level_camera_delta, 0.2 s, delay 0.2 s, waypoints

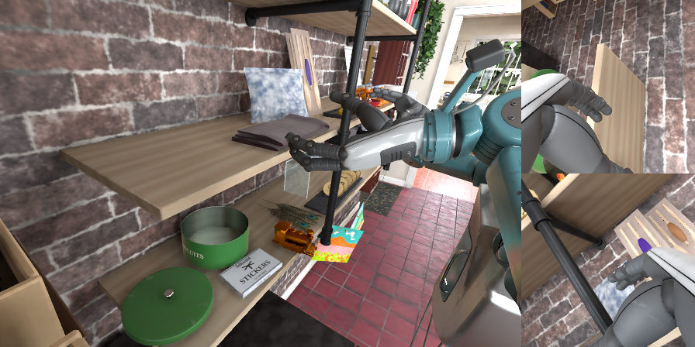R 361 92 732, -88 -8 -47, -40 -42 82, 96, tips 15 -12 123, 21 106 124, 4 106 125. L 86 75 380, -61 -21 77, 68 -64 36, 79, tips 15 -1 125, 21 -94 126, 4 -95 125. Camera 524, 1 40 92, 100 -3 0

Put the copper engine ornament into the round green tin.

R500500500 L502536509524502474491t500502500i500500500m500500500
